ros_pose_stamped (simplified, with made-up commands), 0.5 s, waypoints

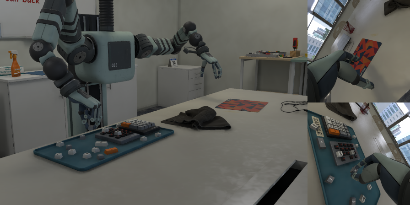R 414 -427 59, 0 1 -100, 87 49 0, 4, tips 13 27 104, 14 52 105, 6 37 56, -9 35 50. L 377 377 128, 1 0 -100, -100 8 -1, 77, tips 12 6 104, 17 -82 106, 4 -85 105, -11 -85 102. Base. Camera 1171 -1070 334, -61 77 -20, 78 62 -1
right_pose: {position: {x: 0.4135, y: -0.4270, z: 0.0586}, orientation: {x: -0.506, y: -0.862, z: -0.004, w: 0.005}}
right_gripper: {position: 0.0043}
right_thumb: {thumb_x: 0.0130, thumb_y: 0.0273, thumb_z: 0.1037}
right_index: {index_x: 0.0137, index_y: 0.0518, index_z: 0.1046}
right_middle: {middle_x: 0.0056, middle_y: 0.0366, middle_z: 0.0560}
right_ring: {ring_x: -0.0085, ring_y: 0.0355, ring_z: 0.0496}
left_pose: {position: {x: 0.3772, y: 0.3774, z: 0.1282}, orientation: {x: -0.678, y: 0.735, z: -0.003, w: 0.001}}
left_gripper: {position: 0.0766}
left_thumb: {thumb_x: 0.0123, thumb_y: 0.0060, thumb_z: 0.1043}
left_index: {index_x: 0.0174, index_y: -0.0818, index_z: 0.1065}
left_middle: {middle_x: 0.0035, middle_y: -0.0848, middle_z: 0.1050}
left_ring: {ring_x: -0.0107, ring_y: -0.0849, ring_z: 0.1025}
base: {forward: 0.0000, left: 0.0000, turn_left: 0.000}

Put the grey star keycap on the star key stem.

right_pose: {position: {x: 0.4397, y: -0.3951, z: 0.0562}, orientation: {x: -0.826, y: -0.563, z: 0.005, w: 0.003}}
right_gripper: {position: 0.0000}
right_thumb: {thumb_x: 0.0132, thumb_y: 0.0307, thumb_z: 0.1027}
right_index: {index_x: 0.0142, index_y: 0.0482, index_z: 0.1037}
right_middle: {middle_x: 0.0055, middle_y: 0.0366, middle_z: 0.0559}
right_ring: {ring_x: -0.0085, ring_y: 0.0347, ring_z: 0.0502}
left_pose: {position: {x: 0.3771, y: 0.3778, z: 0.1280}, orientation: {x: -0.678, y: 0.735, z: -0.003, w: 0.001}}
left_gripper: {position: 0.0769}
left_thumb: {thumb_x: 0.0124, thumb_y: 0.0065, thumb_z: 0.1045}
left_index: {index_x: 0.0178, index_y: -0.0851, index_z: 0.1053}
left_middle: {middle_x: 0.0037, middle_y: -0.0848, middle_z: 0.1051}
left_ring: {ring_x: -0.0113, ring_y: -0.0845, ring_z: 0.1023}
